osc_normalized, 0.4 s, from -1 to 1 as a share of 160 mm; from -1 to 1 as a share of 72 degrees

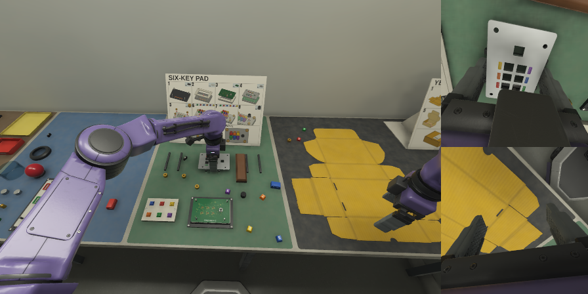R 336 -440 153, 0 0 -100, -77 64 0, 94. L 599 38 21, 0 0 -100, -100 1 0, 83. Base. Camera 129 1 636, 66 1 -75, 2 -100 0

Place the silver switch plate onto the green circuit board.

[0.000, 0.000, 0.000, 0.000, 0.000, 0.000, -1.00, -0.003, -0.001, 0.052, 0.000, 0.000, 0.000, -0.57, 0.000, 0.000, 0.000]
